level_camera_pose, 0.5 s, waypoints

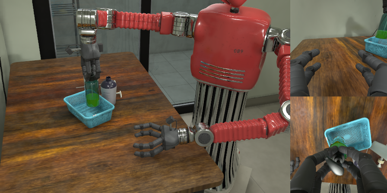R -199 571 1110, 0 100 -1, -43 1 90, 0, tips 19 -8 146, 18 8 146, -18 8 146, -18 -8 146. L -5 708 885, -99 12 -2, -2 0 100, 87, tips 18 52 146, 18 -51 146, -18 -52 147, -18 51 146. Camera 784, 2 51 86, 100 -3 0
R450643527500600499457501590000t500500500i500500500m500500500r500500500 L499677471401512498498500600087t500500500i500500500m500500500r500500500

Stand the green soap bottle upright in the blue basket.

R445643537500600500435500576000t499500499i500499499r500501500 L499677471401512498498500600088
